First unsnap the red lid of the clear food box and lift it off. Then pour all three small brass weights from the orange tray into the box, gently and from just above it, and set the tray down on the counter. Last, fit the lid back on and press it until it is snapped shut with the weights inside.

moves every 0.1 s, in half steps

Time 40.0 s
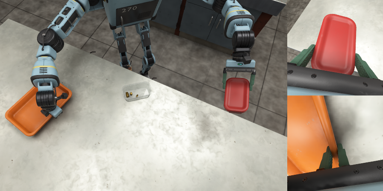C565 R379750340476597500580520443015e386689416 L605691348502569427409532528097e607668464

L418524515510520502500
L397528520512526500500
R500498500 L385532522512530500500e491506490
R502490500 L385530522512530502500e488504488
R508470501 L387530522514530502500e481508483
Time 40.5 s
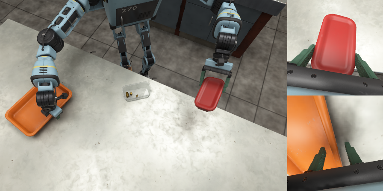C565 R379749340476597500580520443049e386689416 L579699353486576436419528551097e605671462

R514454500500500500508 L387532524514528502500e477510482
R524446504501502496500 L387530524512528500500
R537444510504508490509 L389532524512530500500
R558450520510516479500 L387532524514530502500
R581452526515522470510 L387530522512528502500
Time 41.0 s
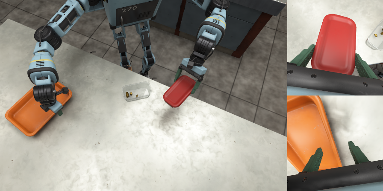C565 R388735342484599504577515439066e385684416 L548707360470583452436519574097e597674455

R590454531518524466500 L389532524512528500500e450508469
R594452532516526464510 L391530524514530500500e444506469
R594452532516526462500 L391528524514530500500e438508470
R594454532518526462506 L389530524512528502500e432514471
R594458530518526462500 L389528524512528502500e425512473
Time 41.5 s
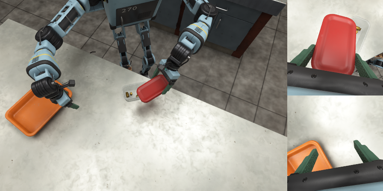C565 R413722350519596518563502423092e387684415 L517716367459587473459509591097e581677447

R594470532518526464506 L393532525512528500500
R592486531518526464500 L403534523510524500500
R592494529516528462506 L418532519508520501500
R593500527516528462500 L451536512506512501500
R591500527516526462505 L481538505502506500500
